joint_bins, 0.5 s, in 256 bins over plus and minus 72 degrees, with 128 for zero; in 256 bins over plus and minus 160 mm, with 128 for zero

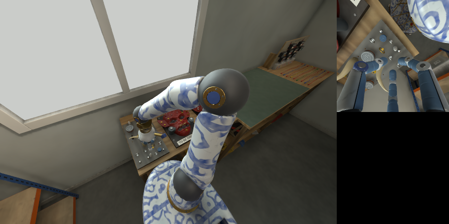R joints -107 -16 -89 137 -23 45 -73, 341 52 1016, 0 0 -100, -30 95 0, 29, tips 0 -23 147, 19 11 147, -20 11 147. Torso joints 587. Base. Camera 10 112 1613, 60 -34 -72, -49 -87 0

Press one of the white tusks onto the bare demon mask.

85 117 87 133 104 113 149 52 128 128 128 128 128 128 128 128 128 128 128 128 128
